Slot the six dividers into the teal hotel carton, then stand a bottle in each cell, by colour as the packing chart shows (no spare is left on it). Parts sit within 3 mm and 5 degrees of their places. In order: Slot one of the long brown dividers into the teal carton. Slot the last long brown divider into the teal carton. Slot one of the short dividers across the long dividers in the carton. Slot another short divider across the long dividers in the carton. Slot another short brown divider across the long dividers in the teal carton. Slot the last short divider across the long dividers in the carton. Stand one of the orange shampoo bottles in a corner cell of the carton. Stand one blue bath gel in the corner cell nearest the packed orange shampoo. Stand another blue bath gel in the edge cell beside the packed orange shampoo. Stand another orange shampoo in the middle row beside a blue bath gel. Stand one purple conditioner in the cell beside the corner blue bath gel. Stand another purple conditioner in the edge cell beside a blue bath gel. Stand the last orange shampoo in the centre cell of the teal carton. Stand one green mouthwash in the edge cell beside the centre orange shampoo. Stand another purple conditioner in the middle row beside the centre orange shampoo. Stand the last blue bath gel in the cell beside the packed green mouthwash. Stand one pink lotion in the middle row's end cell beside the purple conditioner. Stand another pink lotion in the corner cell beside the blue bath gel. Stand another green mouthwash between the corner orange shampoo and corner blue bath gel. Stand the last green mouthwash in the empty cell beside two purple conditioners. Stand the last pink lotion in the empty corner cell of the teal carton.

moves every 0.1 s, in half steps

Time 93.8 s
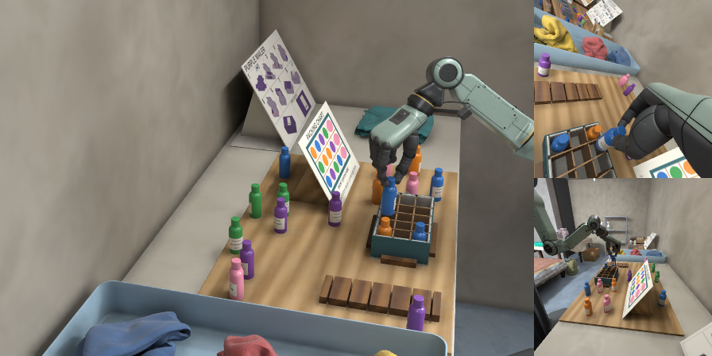C527 R569675597495600497411494454005t519538648i522571650m508554576r487552567e670658596

hold
hold
hold
R500516500
R500536500502500499500
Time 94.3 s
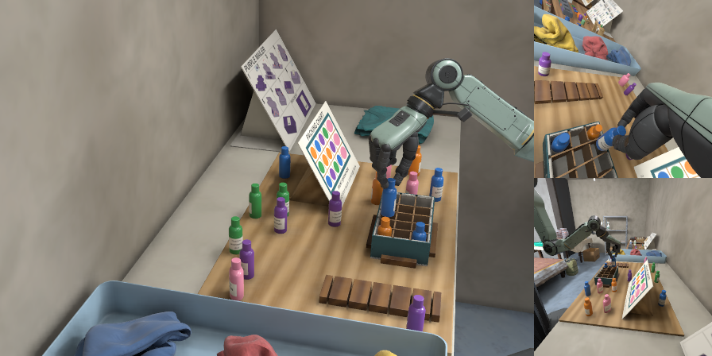C527 R569677597495600497411494454005t519538648i522572650m508554576r487552567e670658596

R500554500
R500564500
R500562500t503511497
R502554501
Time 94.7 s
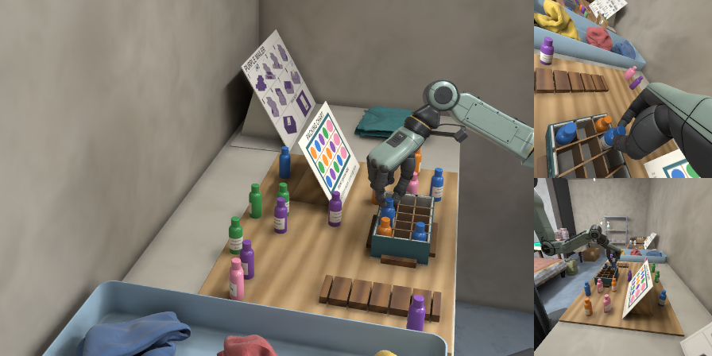C527 R569690597496600498411496454005t520538648i522571650m508554576r487552567e675659595

R500538500
R500524500t502509498i501492498
R500512500t500503499i500497499
R500506500t499500500i500501500
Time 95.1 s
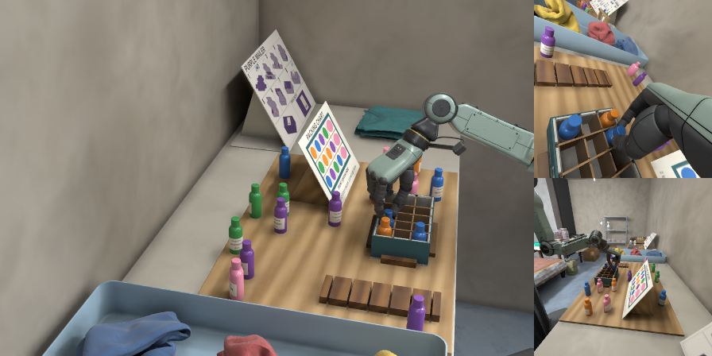C527 R569696597496600498411496454006t520538648i522572650m508554576r487552567e676659594

Rt500499500
R502502501t500499500
Rt500499500i500501500
Rt500497500i500503500
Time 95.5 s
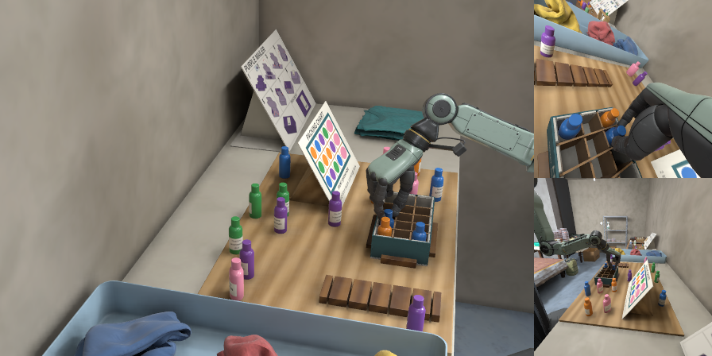C527 R569696597496600498411495454009t520536648i522574650m508554576r487552567e677660594

Rt500496500i499505500
Rm500500502r500499502
R500498500i499504500m500499506r500497507
R500484500m500499505r500497508
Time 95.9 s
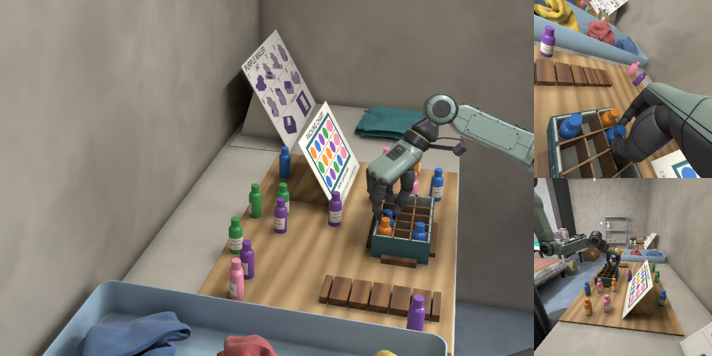C527 R569696597496600498411495454015t520532648i521579650m508553578r487550570e677660594

R499470504m500499508r500498508
R500466521500498500500m500501505r500500505
R502468542500496500500m500501505r500500503
R501474569498490499500m500500503r500500502
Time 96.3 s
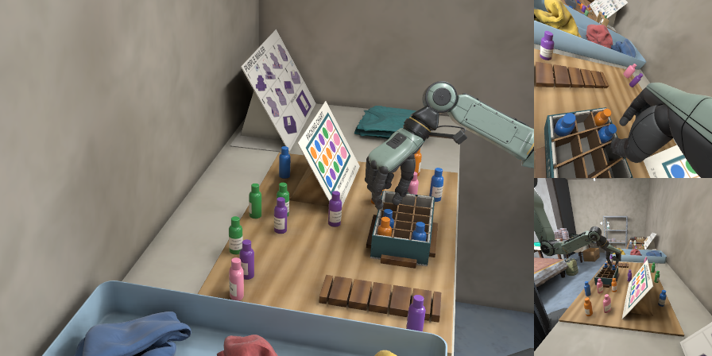C527 R569689602495600498412495453016t520532648i521581650m508553586r487549578e674659596

R501484590498484499500m500500503
R503494601500484500500m500500502
R504498601500484500500m500500502
R504500601501482498500
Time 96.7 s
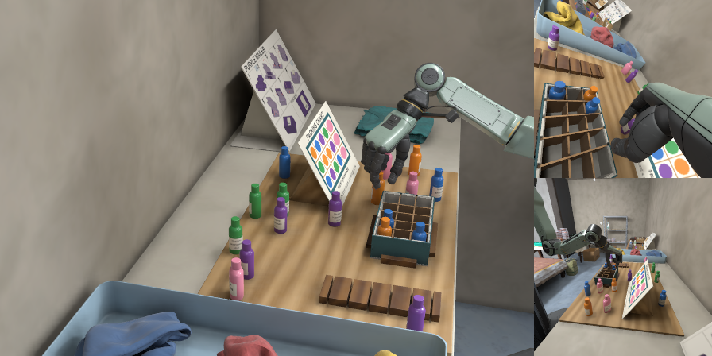C527 R570687623495600497418494443015t520532648i521580650m508553589r487548579e666656605

R504502601501484498500
R504504595500486500500
R503506584500488500500
R501506561502492499500
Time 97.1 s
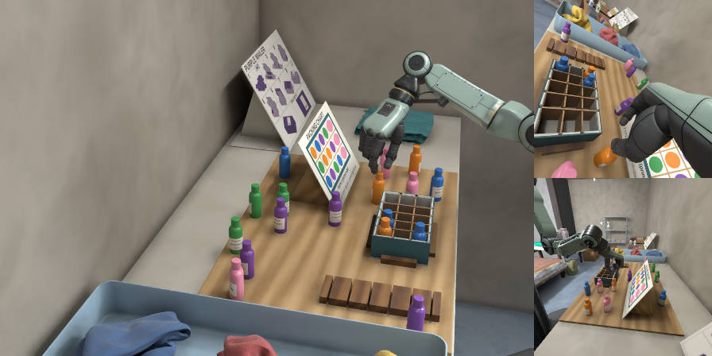C527 R571688643496600495425494434015t520532648i521580650m508552590r487548580e658651617

R502508536
R502506515
hold
R500500500500500500500
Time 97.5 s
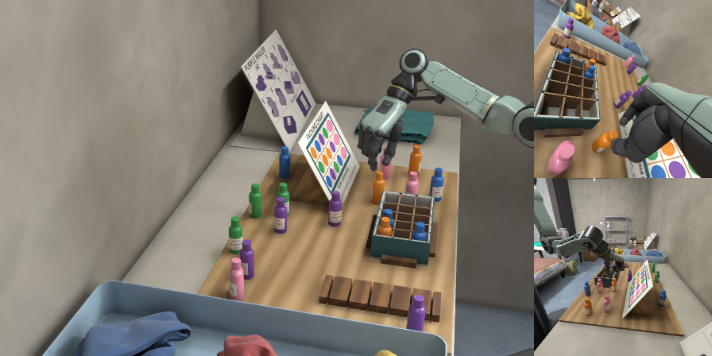C527 R571689649496600496426495433015t520532648i521580650m508552590r487548580e656650620

hold
hold
R501514498
R501528496
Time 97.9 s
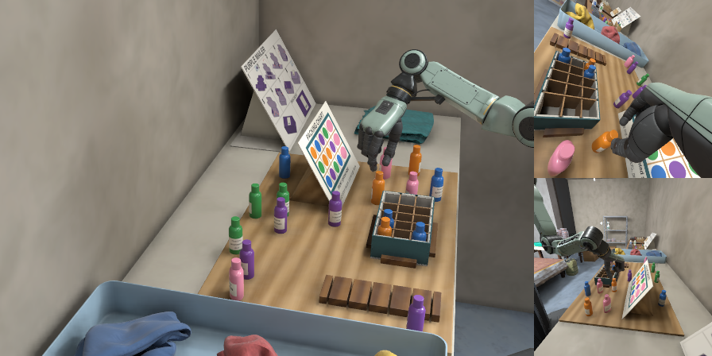C527 R571691649496600496426495433015t520532648i521580650m508552590r487548580e656650620

R501532498
R498528499
R500518500
hold
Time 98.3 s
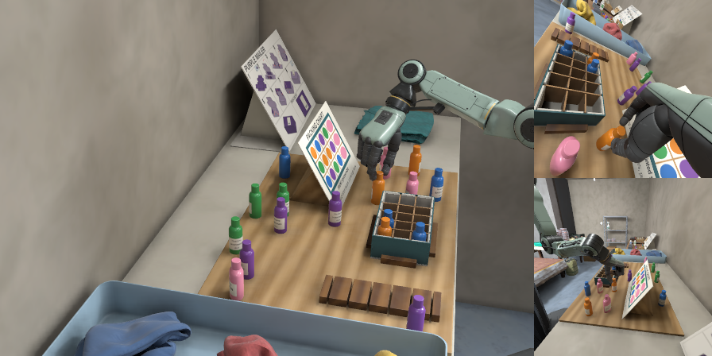C527 R571697648497600496426495432015t520532648i521580650m508552590r487548580e657650620

hold
hold
Rt500504500i500496500
hold
Ri500496500
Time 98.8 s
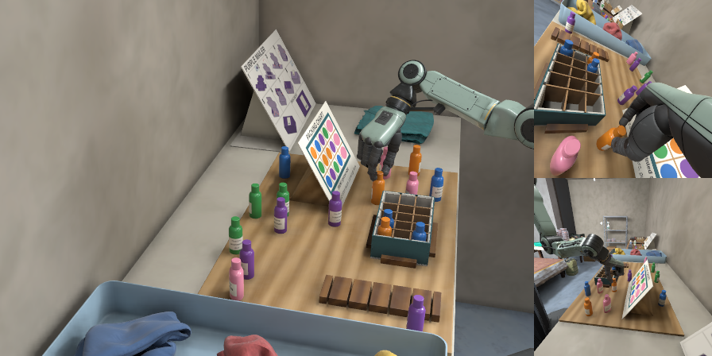C527 R571697648496600496426495433011t520535648i521578650m508552590r487548580e657650620

Rt500503500i501496500
Ri501496500
Rt499503500i500496500
Rt500499500i499500500
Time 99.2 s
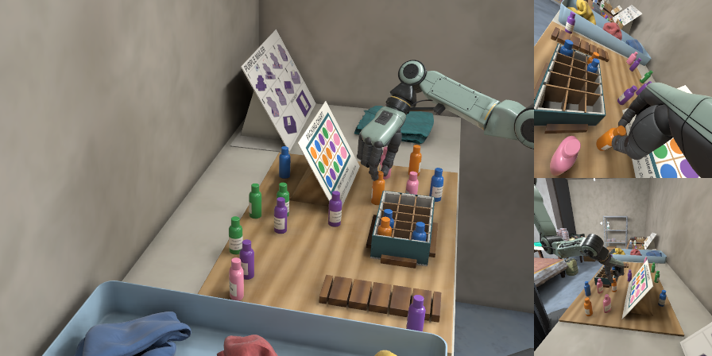C527 R571697648496600496426495433007t520537648i521574650m508552590r487548580e657650620

Rt500503499i500496499m500500499r500500499
Rt501508498i501492497m500500496r500500497
R500496500t501512497i502489496r500500496
R500482500m500500496r500500496
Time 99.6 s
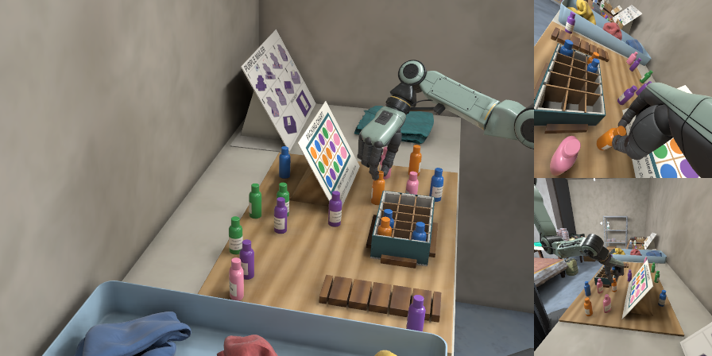C527 R571696648496600496426495433005t519538648i521572649m508553586r487549577e657650620

R501464498t501512497m500500496r500500497
R500436494m500500496r500500497
R502416484t502511497m500500496r500501497
R506410464500500500500i501490497m500500496r500501497
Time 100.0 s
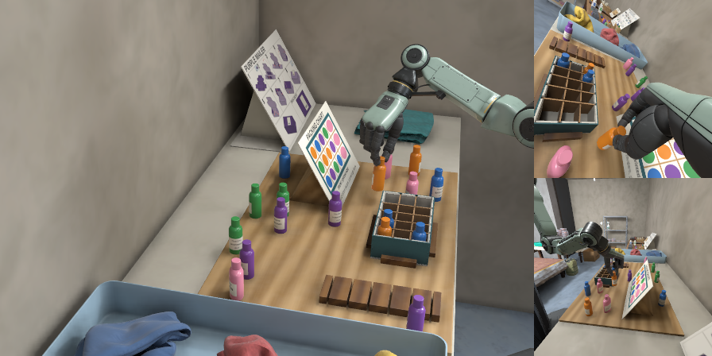C527 R571683647496600496426495433005t519538648i522572649m508553581r487549572e656650620

R508418442m500500496r500501497
R510436420
R513456404m500501497r500501497
R513474396
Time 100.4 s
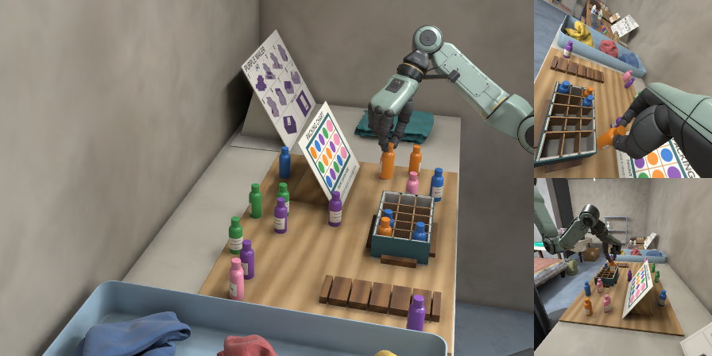C527 R573669630496600497426495433005t519538648i521572649m508553577r487550569e658652613

R514488394
R516498392
R516504394
R513516404
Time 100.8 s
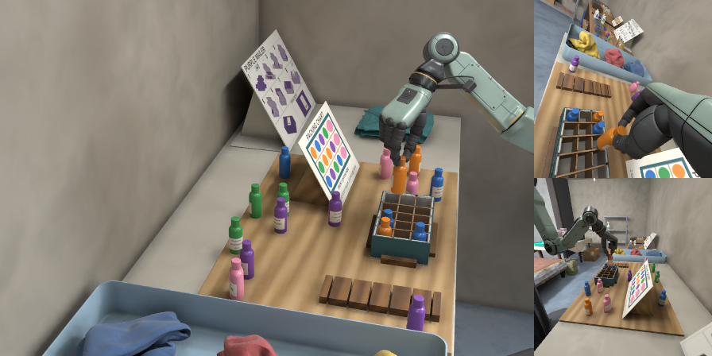C527 R576668607496600497426495433005t519538648i521572649m508554576r487551568e665656603

R511528418
R506534450
R504532478
R502520494
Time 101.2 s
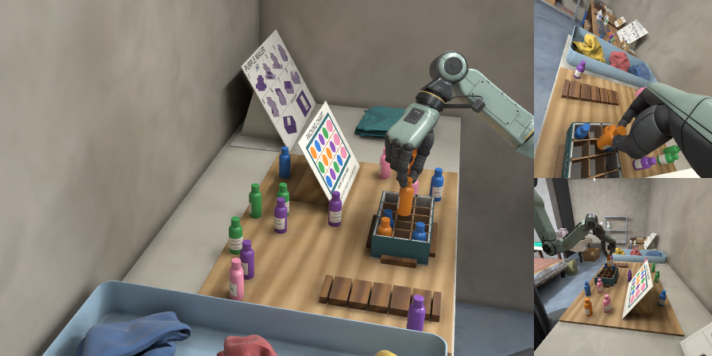C527 R578674595496600497426495433005t519538648i521572649m508554576r487551568e671658597

hold
hold
R500516500501500498500
R500538500503500497500
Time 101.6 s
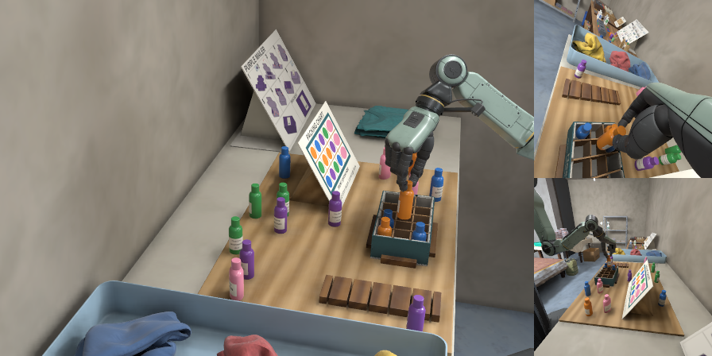C527 R578677595497600496426495433005t519538648i521572649m508554576r487551568e672659597

R500554500
R500562500
R502564501
R502556501
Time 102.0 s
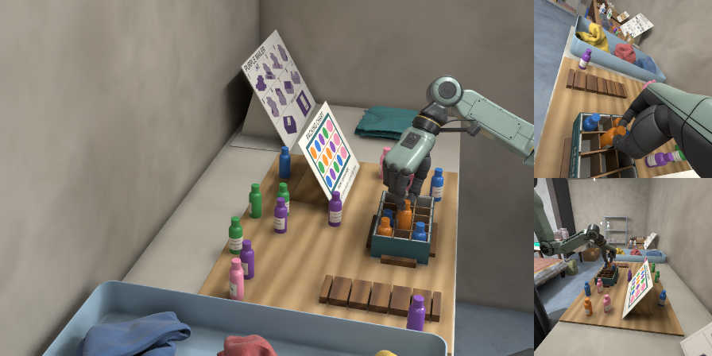C527 R578690595498600497426497433005t519538648i521572649m508554576r487551568e676659595

R500538500
R500524500t502508498i501492498r500501500
R500512500t500503499i500497499
R500506500t500499500i500500499r500499500
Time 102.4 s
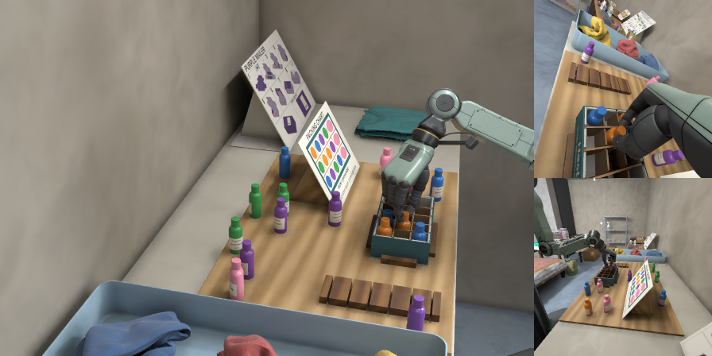C527 R578696595498600497426497433006t519538648i521573650m508554576r487551568e678660595

Ri500501500r500499500
Rt500499500
Rt500499500i500501500
Rt500497500i499503500
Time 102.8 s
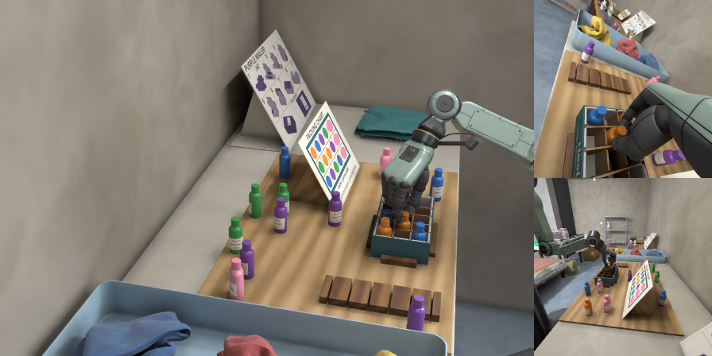C527 R578696595498600498426497433009t519536648i521575649m508554576r487550568e678660595

Rt500496500i499504500
Rm500500502r500499502
R500498500i500502500m500499506r500499506
R501484498i500502500m500497506r500499509
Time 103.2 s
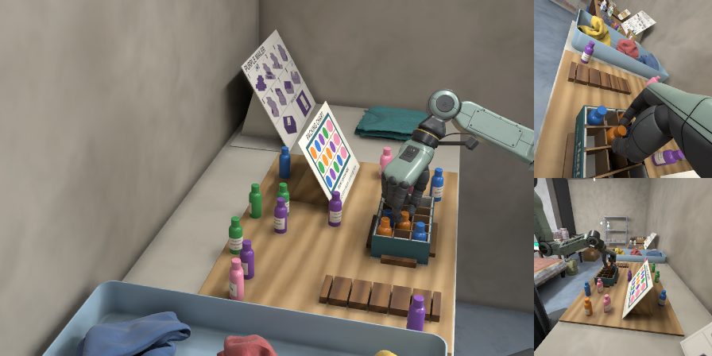C527 R578696595498600498426497433014t519533648i520579650m508553578r487549570e678660595

R499470496m500499508r500499507
R498464477t501499501r500499505
R497466453500502500500m499501505r500500503
R494476426500506500500t500499500i499501500r500500502
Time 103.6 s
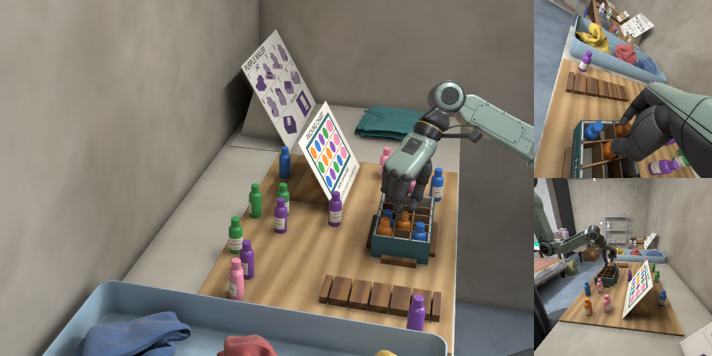C527 R577688588497600498425497434015t520532649i521580650m508552587r487548579e677660594

R494486405500510500500m500500503
R492494396499512502500
R492498396498512501500
R492500396498512501500
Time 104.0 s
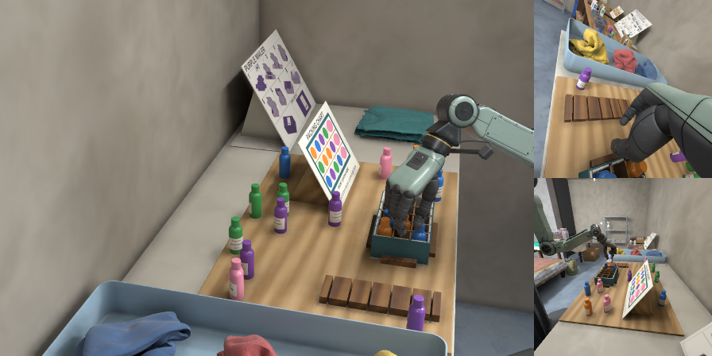C527 R576687565497600498420497441016t519531648i520581650m508552589r487548579e679660590

R492500396498512501500
R492502396498510501500
R493502394498510501500
R490502395498512501500
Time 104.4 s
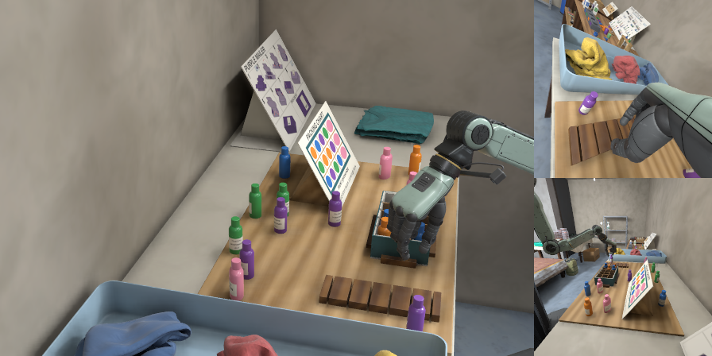C527 R574687542497600498415496448016t519531648i520581650m508552589r487548579e677660586

R490502395497512503500
R493504402499510504500
R494504413499508502500
R495508436
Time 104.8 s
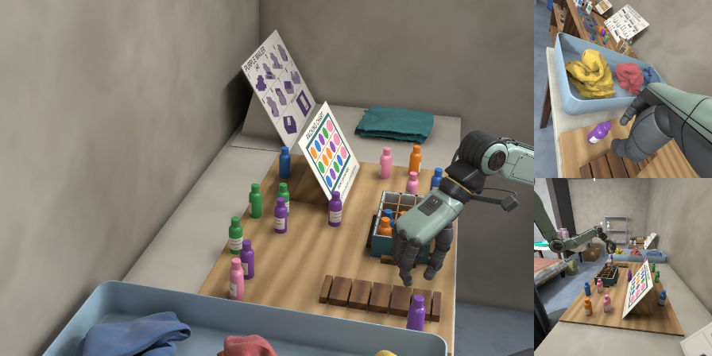C527 R572688521495600498411495454016t519531648i520581650m508552589r487548579e672658580

R497508460
R499506483
hold
hold
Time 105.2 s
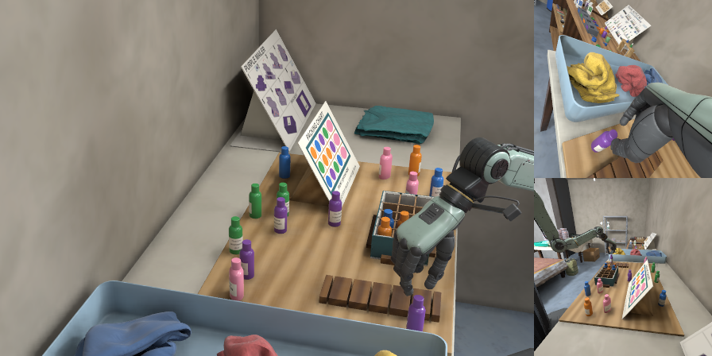C527 R572689518495600498411495454016t519531648i520581650m508552589r487548579e671658578

hold
hold
R499514496
R500528494
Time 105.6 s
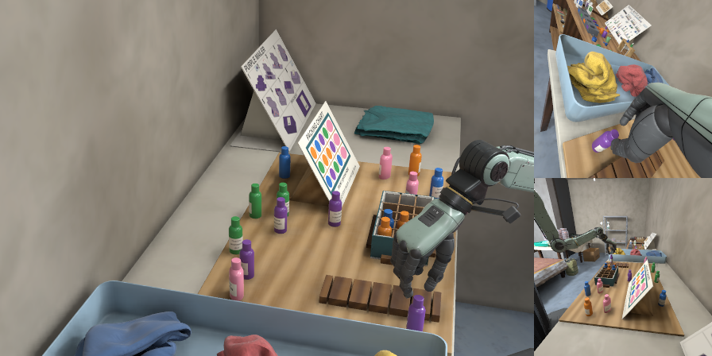C527 R572691517495600498411494454016t519531648i520581650m508552589r487548579e671658578

R499532496
R500530500
R500518500
R500506500
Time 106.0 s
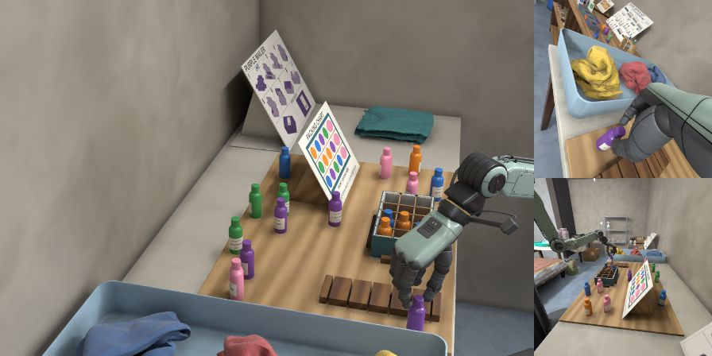C527 R572697517495600497411494454016t519531648i520581650m508552589r487548579e672658579

hold
Rt500501500
Rt500504500i500497500
hold
Rt500504500i500496500
Rt500503500i500496500
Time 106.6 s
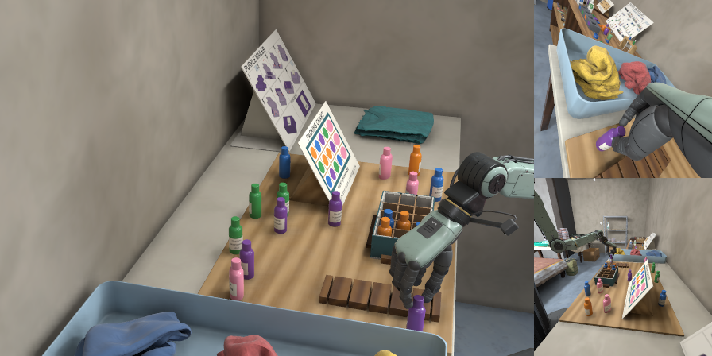C527 R572697517495600497411494454010t519536648i520578650m508552589r487548579e672658579

Rt500503500
Rt500503500i500496500
Rt500504500i501496500
Rt500499500i500499500
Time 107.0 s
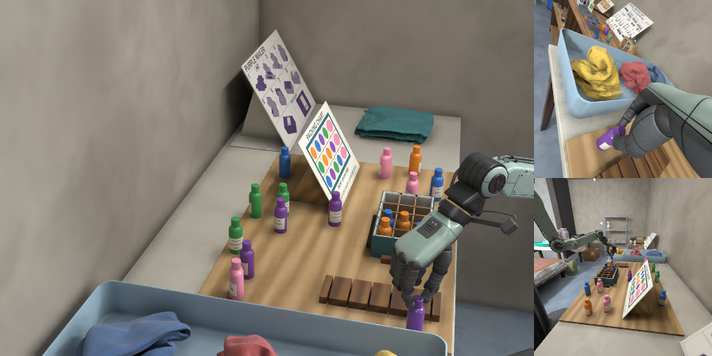C527 R572697517495600497411494454006t520538649i521575650m508552589r487548579e672658579

Rt500503499i500497499m500500499
Rt501509497i501492497m500500497r500500497
Rt501513496i502489496m500500496r500500496
R500496500m500500496
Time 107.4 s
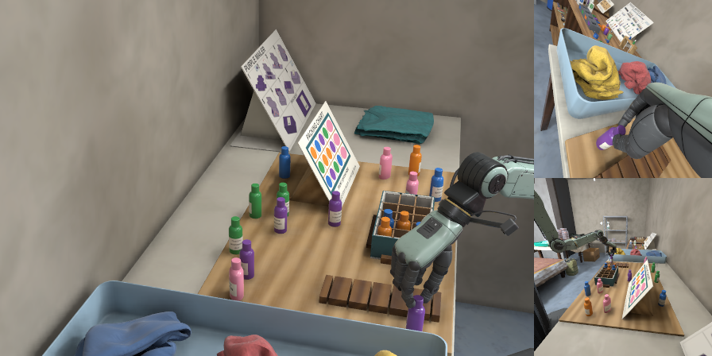C527 R572697517495600498411495454004t519539648i521573649m508552586r487548576e672658579

R500484500t501511497m500500496r500500497
R500464500i501490497m500500496r500500497
R501438502m500500496r500500497
R503416505m500500496r500501497
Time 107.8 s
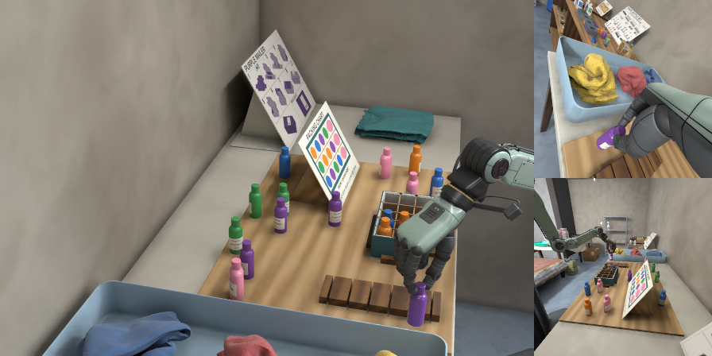C527 R572689517495600497411494454004t519539648i521573649m508552581r487548573e671658578

R507404510m500500496r500501497
R515404521
R524424538m500501497r500501497
R532448555
